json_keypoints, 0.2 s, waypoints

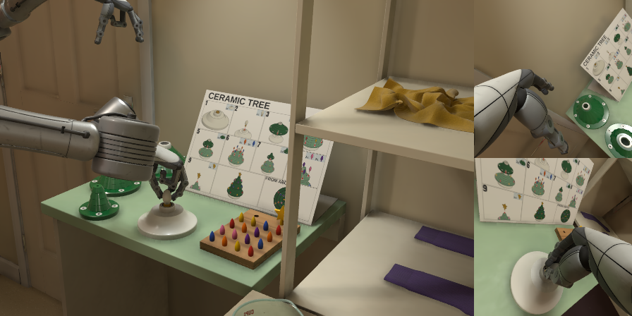R 640 -135 86, 0 2 -100, 92 -39 -1, 8, tips 17 40 133, 25 57 134, 8 71 136, -11 46 60. L 698 240 408, 0 0 -100, -100 0 0, 104, tips 9 10 133, 26 -112 135, 6 -113 135, -11 -44 72. Base. Camera 86 -1229 655, 54 76 -36, 82 -57 2
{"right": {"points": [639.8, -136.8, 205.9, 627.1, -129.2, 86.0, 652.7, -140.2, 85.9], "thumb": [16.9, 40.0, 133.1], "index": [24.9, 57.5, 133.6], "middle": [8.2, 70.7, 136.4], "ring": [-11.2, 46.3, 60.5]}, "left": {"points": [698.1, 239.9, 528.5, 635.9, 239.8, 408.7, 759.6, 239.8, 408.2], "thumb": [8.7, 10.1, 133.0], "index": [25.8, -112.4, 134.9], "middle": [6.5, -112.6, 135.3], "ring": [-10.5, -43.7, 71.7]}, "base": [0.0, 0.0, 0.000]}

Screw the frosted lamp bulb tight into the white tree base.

{"right": {"points": [638.2, -136.3, 206.1, 628.9, -131.4, 86.1, 646.7, -140.5, 86.0], "thumb": [15.3, 46.6, 130.9], "index": [23.9, 55.2, 132.7], "middle": [6.0, 58.0, 131.4], "ring": [-11.1, 45.8, 60.6]}, "left": {"points": [697.4, 239.6, 528.8, 635.3, 239.5, 408.9, 759.0, 239.5, 408.7], "thumb": [8.8, 10.0, 133.1], "index": [25.9, -112.5, 134.8], "ring": [-10.6, -43.7, 71.6]}, "base": [-0.1, 0.1, 0.000]}
